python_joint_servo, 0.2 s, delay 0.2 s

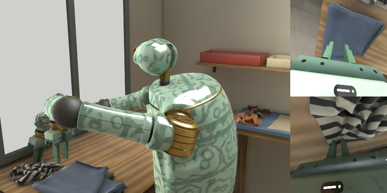R joints 82 30 -66 44 93 -82 -115, 711 -337 18, 24 7 -97, 50 85 18, 15. L joints 119 3 -106 82 134 -92 74, 515 -37 168, 0 0 -100, -48 -88 0, 33. Torso joints 204. Base. Camera 233 1058 685, -3 -97 -25, -100 4 -1
right.servo_j([1.429, 0.530, -1.159, 0.760, 1.628, -1.432, -2.012])
right.gripper.move(0.015)
left.servo_j([2.079, 0.050, -1.853, 1.431, 2.346, -1.609, 1.289])
left.gripper.move(0.033)
torso.move(0.204)
base.move(0.000, 0.000, 0.000)

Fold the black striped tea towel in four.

right.servo_j([1.371, 0.642, -1.120, 0.889, 1.661, -1.395, -2.036])
right.gripper.move(0.016)
left.servo_j([2.079, 0.049, -1.853, 1.428, 2.347, -1.611, 1.289])
